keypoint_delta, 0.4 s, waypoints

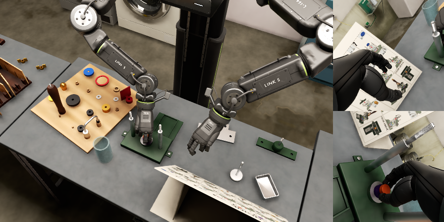R -57 927 563, -13 99 -3, 6 -3 -100, 17, tips 13 24 105, 20 54 106, 6 55 105, -9 35 47, -18 35 43. L 120 812 463, 0 100 0, 73 0 68, 50, tips 13 -8 105, 20 -70 106, 5 -71 105, -9 -34 56, -18 -33 50. Base. Camera 985, 2 81 59, 100 -2 0

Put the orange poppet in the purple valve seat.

R500504500501501484499501514t501512497i499494498m500494498r500500500l500500500 L500500500503500503497500497t500501500r500500500l500500500 B500500500
